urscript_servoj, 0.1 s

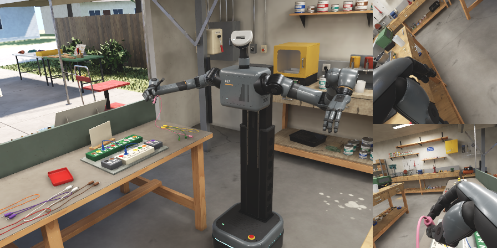R joints -48 58 42 93 -32 64 141, 359 -510 315, 31 74 -60, 93 -11 34, 0, tips 15 34 123, 24 57 125, 6 45 64, -14 43 56. L joints -30 64 65 106 86 -92 -12, 332 635 360, 0 0 -100, -100 0 0, 96, tips 17 13 122, 29 -106 123, 6 -107 125, -18 -107 121. Torso joints 758. Base. Camera 1761 1093 879, -69 -65 -33, -67 74 -6
servoj([-0.8389, 1.0170, 0.7368, 1.6220, -0.5662, 1.1142, 2.4673]) # right
rq_move(254) # right
set_thumb([0.015, 0.034, 0.123]) # right
set_index([0.024, 0.057, 0.125]) # right
set_middle([0.006, 0.045, 0.064]) # right
set_ring([-0.014, 0.043, 0.056]) # right
servoj([-0.5244, 1.1238, 1.1394, 1.8561, 1.5056, -1.5980, -0.2171]) # left
rq_move(0) # left
set_thumb([0.017, 0.013, 0.122]) # left
set_index([0.029, -0.106, 0.123]) # left
set_middle([0.006, -0.107, 0.125]) # left
set_ring([-0.018, -0.107, 0.121]) # left
set_torso([0.758])
set_base([0.000, 0.000, 0.0000])

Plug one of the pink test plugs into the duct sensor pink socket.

servoj([-0.7737, 1.2275, 0.5365, 1.4688, -0.5796, 1.0845, 2.5566]) # right
rq_move(255) # right
set_thumb([0.021, 0.052, 0.117]) # right
set_index([0.023, 0.040, 0.117]) # right
set_ring([-0.013, 0.042, 0.056]) # right
servoj([-0.5242, 1.1241, 1.1384, 1.8553, 1.5050, -1.5972, -0.2175]) # left
set_base([0.000, 0.000, 0.0004])
